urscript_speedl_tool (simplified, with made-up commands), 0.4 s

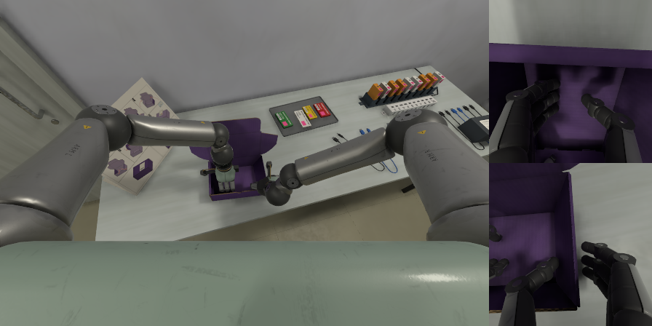R 83 757 336, -8 85 52, 99 2 13, 34, tips 0 -27 144, 23 25 146, 0 25 146, -23 26 146. L -75 780 351, 0 100 -1, -9 1 100, 33, tips 0 26 145, 23 -24 146, 0 -25 146, -23 -25 147. Base. Head 0 60. Camera 801, 0 87 50, 100 0 0

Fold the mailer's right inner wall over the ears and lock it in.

right: speedl(in_tool([0.000, 0.000, 0.000, 0.00, 0.00, 0.00]), a=5)
right: rq_move(224)
right: set_thumb([0.000, 0.013, -0.003])
right: set_index([0.000, -0.009, -0.003])
right: set_middle([0.000, -0.010, -0.003])
right: set_ring([0.000, -0.008, -0.003])
left: speedl(in_tool([0.000, 0.000, 0.000, 0.00, 0.00, 0.00]), a=5)
left: rq_move(175)
left: set_thumb([0.000, 0.000, 0.000])
left: set_index([0.000, -0.003, 0.000])
left: set_middle([0.000, 0.000, 0.000])
left: set_ring([0.000, 0.006, -0.002])
set_base([0.000, 0.000, 0.000])
set_head([0.00, 0.00])
